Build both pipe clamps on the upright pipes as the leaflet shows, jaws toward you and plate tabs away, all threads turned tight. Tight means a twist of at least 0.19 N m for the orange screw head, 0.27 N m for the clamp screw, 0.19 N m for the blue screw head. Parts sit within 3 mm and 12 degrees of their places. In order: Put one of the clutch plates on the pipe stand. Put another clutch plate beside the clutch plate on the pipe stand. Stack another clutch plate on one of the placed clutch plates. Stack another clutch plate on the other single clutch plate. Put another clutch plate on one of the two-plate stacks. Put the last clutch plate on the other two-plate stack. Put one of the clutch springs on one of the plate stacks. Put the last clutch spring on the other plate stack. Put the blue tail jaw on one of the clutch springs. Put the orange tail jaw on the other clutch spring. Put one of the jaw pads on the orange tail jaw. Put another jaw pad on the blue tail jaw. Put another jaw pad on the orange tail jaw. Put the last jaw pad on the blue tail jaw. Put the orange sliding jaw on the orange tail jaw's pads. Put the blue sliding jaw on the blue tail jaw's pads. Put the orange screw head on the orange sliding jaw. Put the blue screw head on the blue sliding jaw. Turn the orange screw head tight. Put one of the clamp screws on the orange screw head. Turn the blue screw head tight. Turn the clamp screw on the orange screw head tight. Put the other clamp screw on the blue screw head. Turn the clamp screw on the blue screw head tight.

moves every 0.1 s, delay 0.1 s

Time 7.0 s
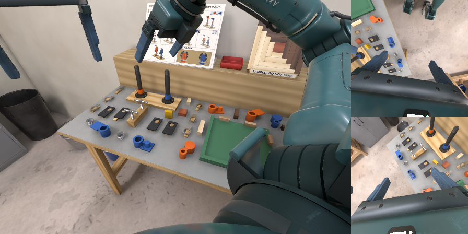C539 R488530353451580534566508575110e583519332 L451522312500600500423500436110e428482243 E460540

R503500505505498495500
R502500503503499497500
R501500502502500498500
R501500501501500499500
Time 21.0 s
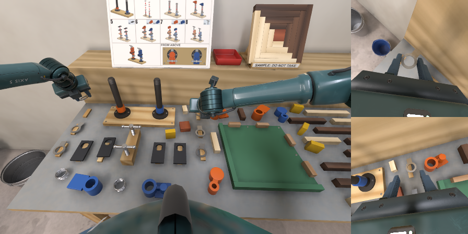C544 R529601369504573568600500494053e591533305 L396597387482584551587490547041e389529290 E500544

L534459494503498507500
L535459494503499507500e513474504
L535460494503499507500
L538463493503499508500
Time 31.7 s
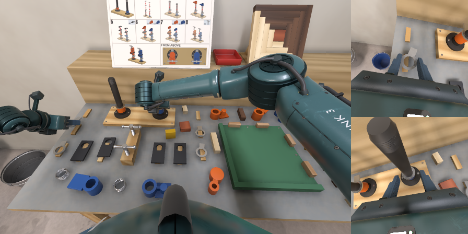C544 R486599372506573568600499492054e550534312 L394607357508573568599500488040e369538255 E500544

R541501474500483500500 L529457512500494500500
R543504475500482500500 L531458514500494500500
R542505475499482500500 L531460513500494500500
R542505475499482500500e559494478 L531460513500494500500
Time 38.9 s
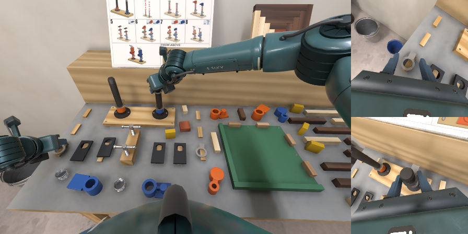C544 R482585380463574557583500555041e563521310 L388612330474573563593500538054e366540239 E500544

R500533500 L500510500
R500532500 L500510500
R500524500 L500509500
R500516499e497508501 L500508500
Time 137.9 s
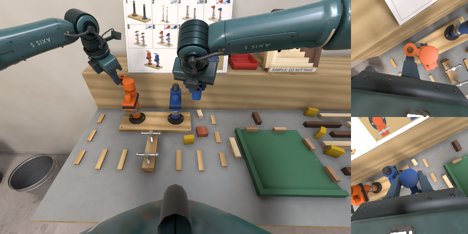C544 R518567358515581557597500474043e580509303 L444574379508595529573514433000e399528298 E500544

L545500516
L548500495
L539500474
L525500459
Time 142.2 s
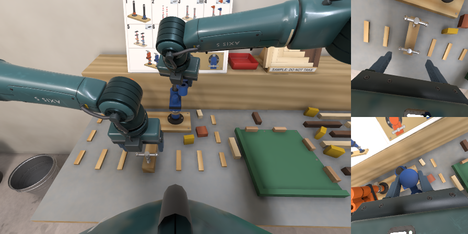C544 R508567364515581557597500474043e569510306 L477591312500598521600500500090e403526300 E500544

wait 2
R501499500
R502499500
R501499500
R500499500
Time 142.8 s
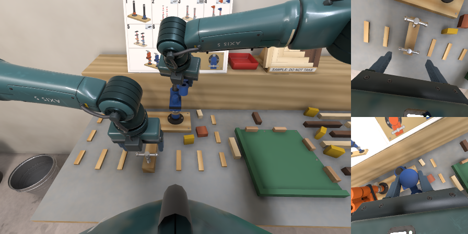C544 R508567364515581557597500474043e569510306 L477591313500598521600500500090e403526300 E500544

hold
R499499501 L500501500
R496500506499500500500 L500506502500499500500
R492502512498500500500 L500512505
R489503516497500500500 L499516507
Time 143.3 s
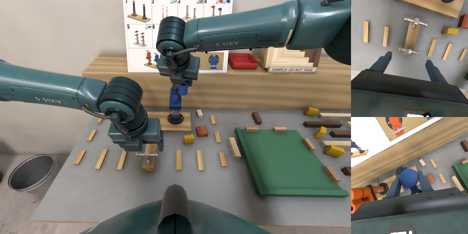C544 R507567366515581556597500474043e568511307 L477592313500598521600500501090e403527301 E500544

R488503517498500501500 L499517506
R489502515498500501500 L499515504
R492502512 L500513502
R496504507 L500512501
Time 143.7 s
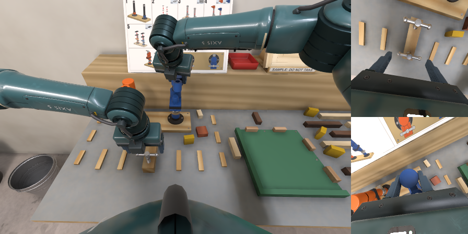C544 R502569373514584553596500474043e559515309 L476600316500598521600500501090e404532301 E500544

R499507502500500500500 L500511501
R500508500 L500511500
R500509499 L500511500
R500509499 L500511500
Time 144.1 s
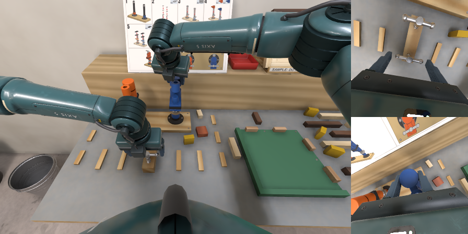C544 R502572375514584553596500474043e559517310 L476605316500598521600500501090e404535302 E500544

R500508499 L500509500
R500504500 L500505499
hold
hold
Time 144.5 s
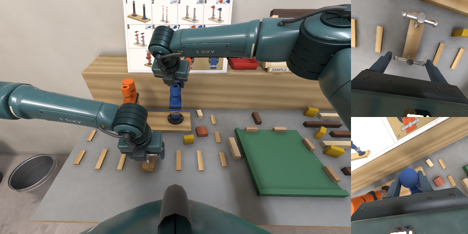C544 R502574375514584553596500474043e559518310 L476608316500598521600500501090e404536302 E500544

L500500501500500500479
hold
hold
hold
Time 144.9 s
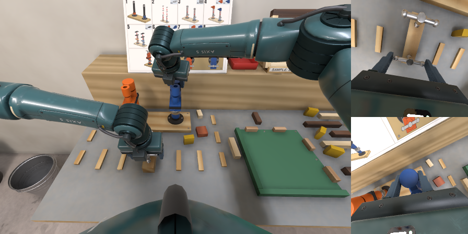C544 R502574375514584553596500474043e559518310 L477608316500598521600500501078e404537302 E500544

hold
hold
R500502500499508500500
R500501500499516500500 L500500500500500500490
R500501500500519500500
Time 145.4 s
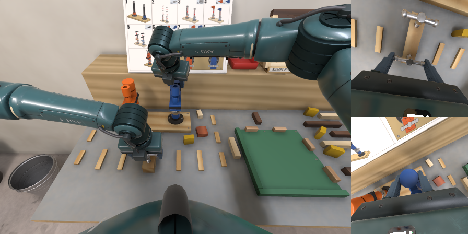C544 R502574375517584552595500469043e557518310 L476608316500598521600500501077e404537302 E500544

R500501500500520500500
R500501500500520500500
R500502500500518500511
R500502500500511500500
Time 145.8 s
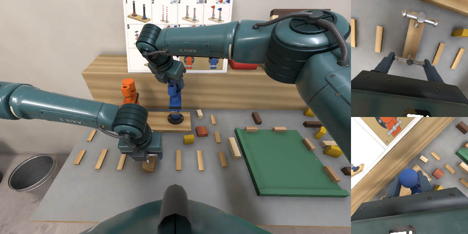C544 R502574374533584543580500440043e546520310 L477608316500598521600500501077e404536302 E500544

hold
hold
hold
R500499500
R500495500
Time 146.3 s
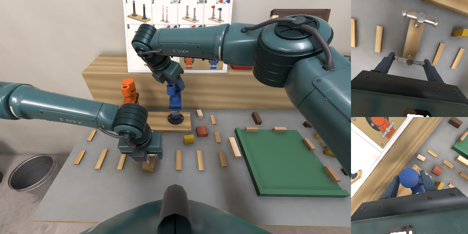C544 R502575374535584541576500435054e544521309 L477608316500598521600500501077e404536302 E500544

R500483500
R501473499499499500460
R502480495497496504460
R504493490496493509460
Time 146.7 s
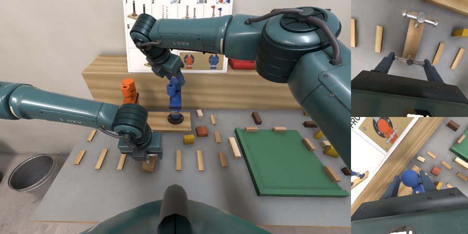C544 R502567374534585541577500436044e547517309 L477608316500598521600500501077e405536302 E500544

R505500488495491512461
R504501486494490512500
R504500486494490512500
R504500486494490512500
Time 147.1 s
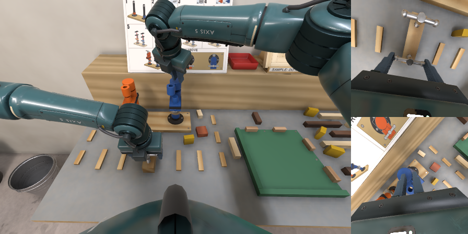C544 R504567368513592537584510447008e563516309 L477608316500598521600500501077e404536302 E500544

R505500487494490511500
R504501487494491510500
R502508492496495507500
R501514498
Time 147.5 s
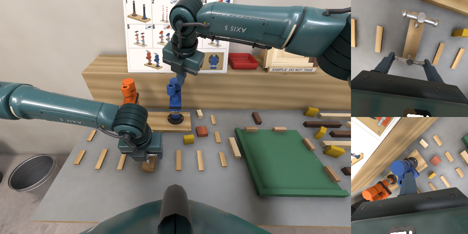C544 R506567363495595531588519457000e573518308 L477608316500598521600500501077e404536302 E500544

R500516500
R500512500
R500506500
R500502500e500497499
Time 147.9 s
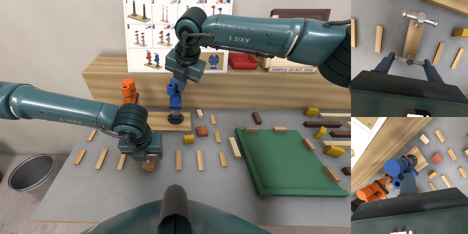C544 R506572362492595530588520458000e575522309 L477608316500598521600500501077e404536302 E500544

hold
hold
R487500498 L500492500
R474500498 L500483500
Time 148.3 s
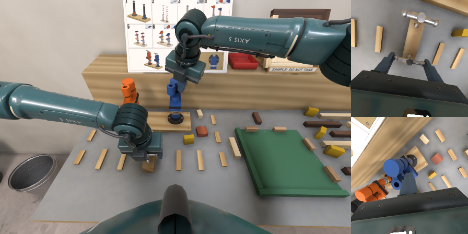C544 R506573363492595530588520458000e575521309 L477608316500598521600500501077e404536302 E500544

R464500509 L499474500e497483497
R461500523 L499469500e499481497
R474501536 L499469501e496481496
R490501544 L498470503
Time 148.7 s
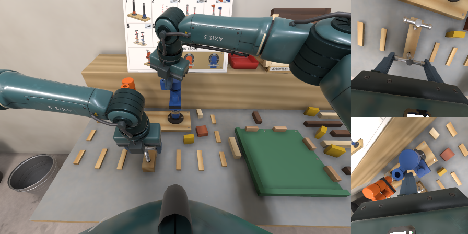C544 R491573369492595529588520458000e555523311 L476596316500598521600500501077e403528300 E500544

R514501542 L492470512
R532500535 L483467523
R545500517 L478467528
R549500496 L477467530
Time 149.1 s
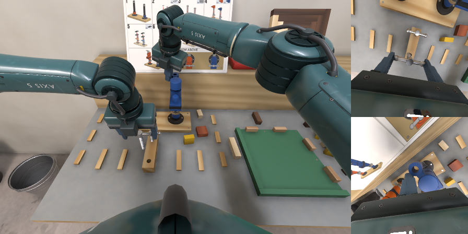C544 R496573384492595529588520458000e549526311 L472584321500598521600500501077e399524297 E500544

R540500474 L477467530
R524500459 L477468530
R500500453 L476469530
R479501456 L476468530
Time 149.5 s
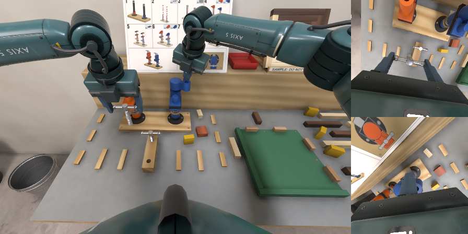C544 R512573373492595530588521458000e576523309 L461568336500598520600500501077e394520292 E500544

R462501472 L476468530501501500500
R453500492 L477469529
R455500514 L480474525
R465501534 L485480519
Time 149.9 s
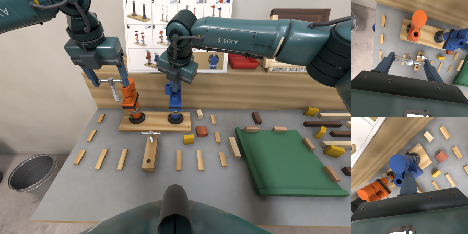C544 R498573363492595530588520458000e568522310 L451556347500598521600500500077e394517291 E500544

R486501544 L492488511
R510501547 L497496504
R532501536
R545500520
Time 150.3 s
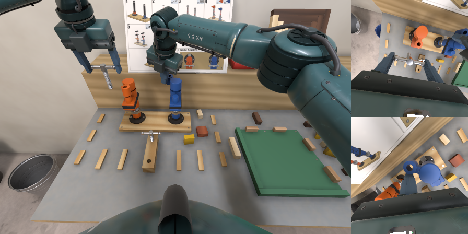C544 R492573380493595529588520458000e548526311 L447550353500598521600500500077e395515291 E500544

R547499500
R540500479
R526500463
R509500454 L500499500
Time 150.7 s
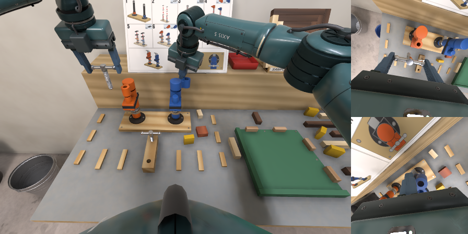C544 R511574379492595530588521458000e572524310 L447550353500598521600500500077e395516291 E500544

R486500456
R466501466e488492501
R455501486e466493505
R452500508e451502507
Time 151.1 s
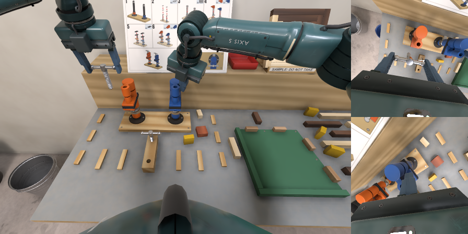C544 R505574364492595530588521458000e574522309 L447550353500598521600500500077e395516291 E500544

R463500527e450508505
R479501539
R500501544
R522501541
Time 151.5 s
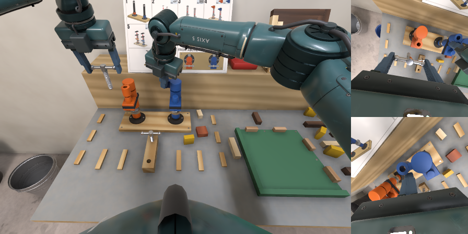C544 R490574376493595529588520458000e550526311 L447550353500598521600500500077e395516291 E500544

R539500529
R548500509
R545500487
R534499467
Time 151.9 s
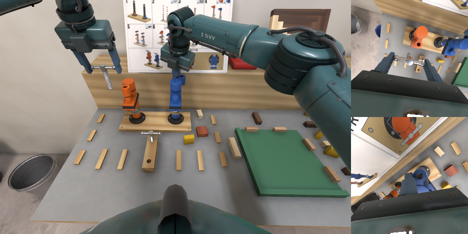C544 R506574384492595530588521458000e564526311 L447550353500598521600500500077e395516291 E500544

R520500459
R503500463
R492501472
R488501480
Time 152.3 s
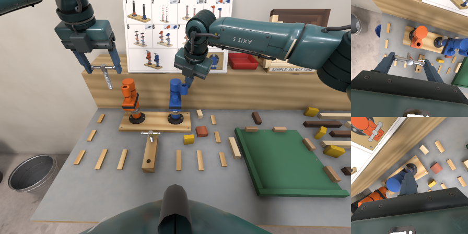C544 R512574369492595530588521458000e577523308 L447550353500598521600500500077e395516291 E500544

R489500487
R488500492
R488500494
R488500496
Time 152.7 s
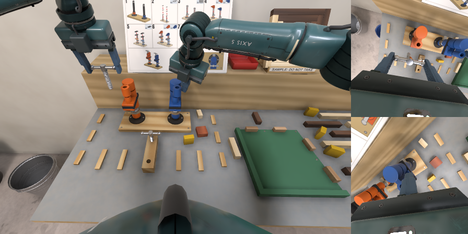C544 R508574365493595530588520457000e576523308 L447550353500598521600500500077e395516291 E500544

R490500497
hold
hold
hold
hold
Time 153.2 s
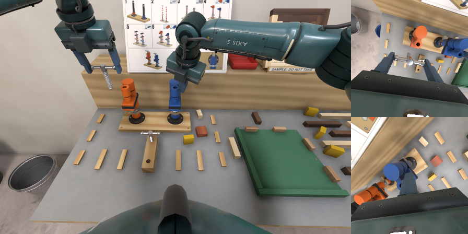C544 R507574364494595530588519457000e574523309 L447550353500598521600500500077e395516291 E500544

L498500499
L497500499
L497500500
hold
hold
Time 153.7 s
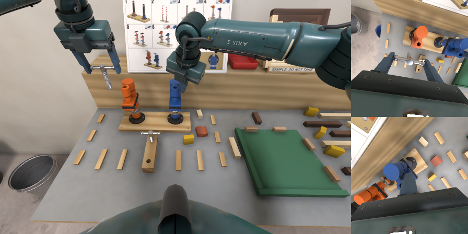C544 R507574364494595530588519457000e574523309 L446550353500598521600500500077e394516291 E500544

hold
R498498497 L504500506
R504495497 L510500512
R506483497 L512500513e515495510
R506473497500498500540 L510498511
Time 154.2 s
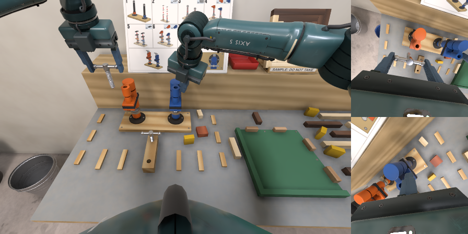C544 R509573363493595530588520458000e577521308 L450551356500598520600500500077e399515294 E500544

R498480488499494498540 L506499507
R490493476498489495540
R485506467497486493540
R483514463497485493540
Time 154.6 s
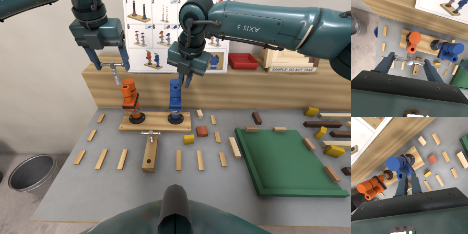C544 R507566356494596527594515468020e576518307 L452551359500598521600500500077e401514295 E500544

R483519463497484493540e490499502 L500499500
R484519464497484493540 L500499500
R485516468498486494540
R489512476498490495539
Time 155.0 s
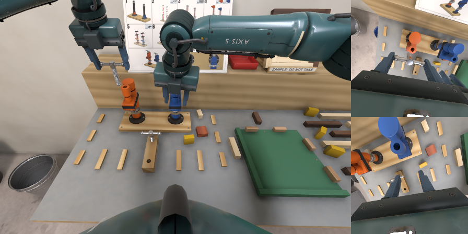C544 R499574340498597522600504491056e572518309 L452551359500598521600500500077e401514295 E500544

R494507487498494497500
R498502496
R500500499500500500500
hold
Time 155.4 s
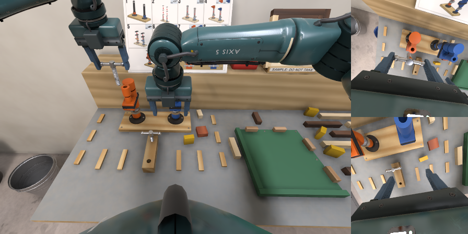C544 R497577335501598520600500499087e570518309 L452550359500598521600500500077e401514295 E500544

hold
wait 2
L501499500
hold
hold
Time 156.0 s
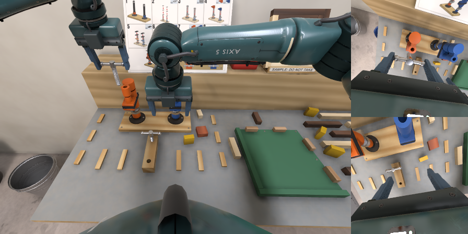C544 R497576335501598521600500498090e570518309 L452550359500598521600500500077e401514295 E500544

hold
L504501504500499500500
L507503509500498500500
L508504510500498499500
L506504509500498499500
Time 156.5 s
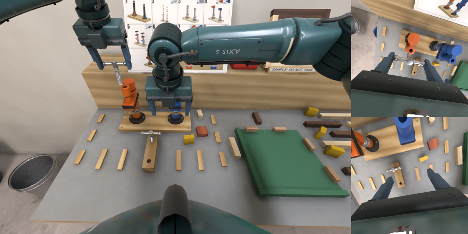C544 R497576335501598521600500498090e570518309 L453551360500598521600500502077e403514297 E500544

L503505505
L501508501
L500509500
L499508500
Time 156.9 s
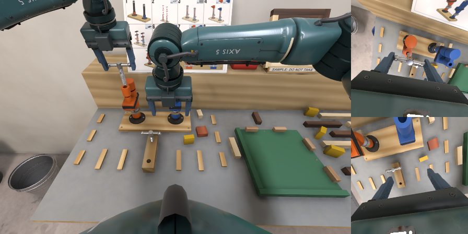C544 R497576335501598521600500498090e570518309 L455554363500598521600499503077e405516299 E500544

L499508500
L500509499
L500509500
L500508500
